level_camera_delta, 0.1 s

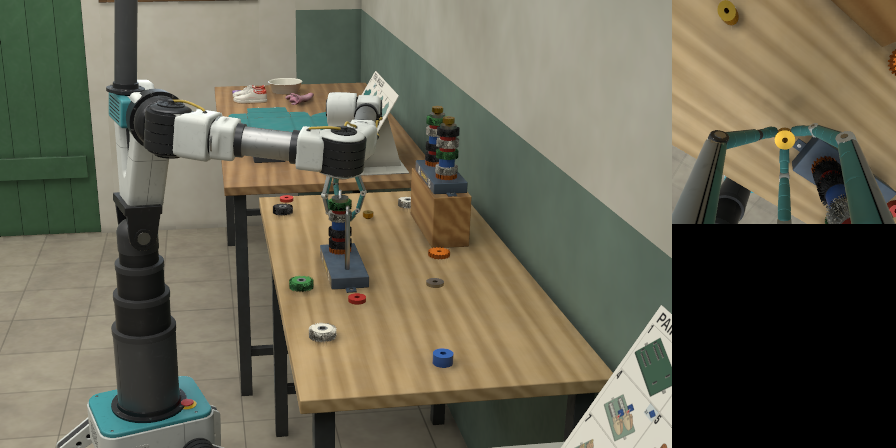R 15 841 2348, 0 100 0, 24 0 -97, 24, tips 0 -17 199, 16 9 199, -16 10 199. Base. Camera 917, 0 34 94, 100 0 0

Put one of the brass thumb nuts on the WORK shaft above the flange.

R501454494500457500485t500514496i482490493m518489493 B500500500
